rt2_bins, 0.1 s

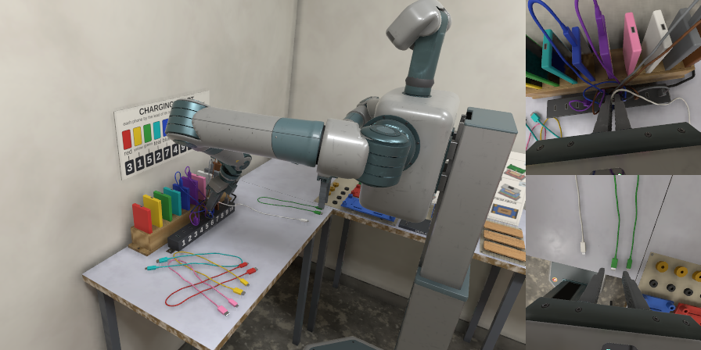R 337 -273 57, 0 0 -100, 11 -99 0, 42. L 658 57 76, 46 0 -89, 0 -100 0, 7. Base. Camera -51 961 733, 44 -80 -41, -86 -50 6

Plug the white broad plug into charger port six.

0 128 128 128 128 128 128 171 128 130 128 128 128 128 255 128 128 128
